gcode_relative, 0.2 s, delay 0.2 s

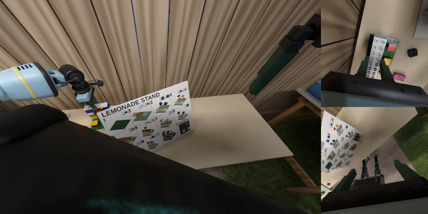R 337 -142 1252, 0 0 -100, 0 -100 0, 110. L 383 516 892, 0 0 -100, -84 -54 0, 31. Base. Head 20 52. Camera 146 26 1376, 58 21 -79, 34 -94 0

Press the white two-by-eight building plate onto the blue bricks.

T2 G91 G1 X0.3 Y0.0 Z-3.7 A0.0 B0.0 C0.0 S0.4
